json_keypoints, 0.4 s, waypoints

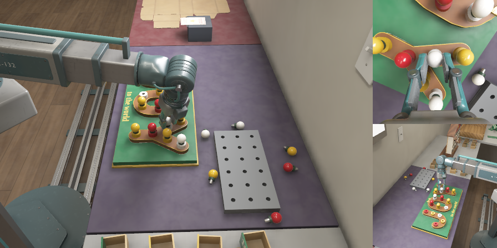R 405 -407 832, 10 34 -94, 96 -29 -1, 24. Base. Camera -62 -899 1457, 54 49 -69, 67 -74 0
{"arm": {"points": [393.4, -447.2, 944.3, 383.7, -400.1, 832.1, 426.2, -412.9, 831.9]}, "base": [0.0, 0.0, 0.000]}

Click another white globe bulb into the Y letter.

{"arm": {"points": [393.4, -446.6, 947.2, 395.3, -403.6, 834.7, 414.6, -409.4, 834.7]}, "base": [0.1, 0.0, 0.000]}
